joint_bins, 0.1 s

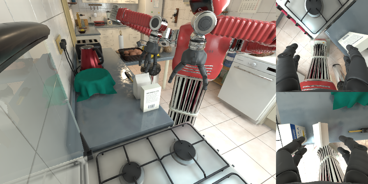R joints 141 61 -117 141 -77 91 33, 345 -277 1060, 17 -19 -97, -76 -66 -1, 92, tips 18 -54 147, 18 54 147, -18 54 147, -18 -54 147. L joints 109 11 -86 89 -75 97 -11, 470 -33 1082, 0 0 -100, 0 -100 0, 126, tips 18 74 147, 18 -74 147, -18 -74 147, -18 74 147. Torso joints 412. Camera 1019 -44 1362, -76 -32 -56, -39 92 1

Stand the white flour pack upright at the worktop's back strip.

128 127 128 130 127 127 129 187 128 128 128 128 128 128 128 128 128 128 128 128 128 128 128 128 128 128 128 255 128 128 128 128 128 128 128 128 128 128 128 128 128
